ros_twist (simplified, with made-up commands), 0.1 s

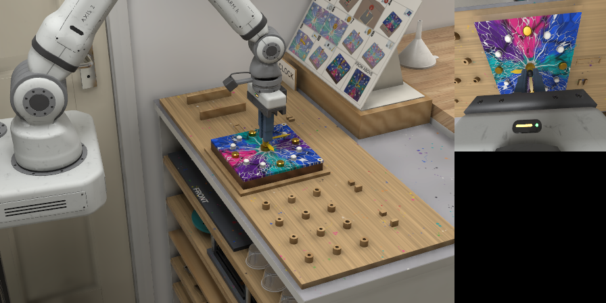R 554 -10 89, -1 0 -100, -16 99 0, 12. Base. Camera 115 -1494 952, 20 84 -51, 97 -24 -2

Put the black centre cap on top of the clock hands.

twist: {linear: {x: -0.010, y: 0.002, z: 0.000}, angular: {x: 0.08, y: -0.03, z: 0.00}}
gripper: {position: 0.052}
cmd_vel: {linear: {x: 0.000, y: 0.000}, angular: {z: 0.00}}
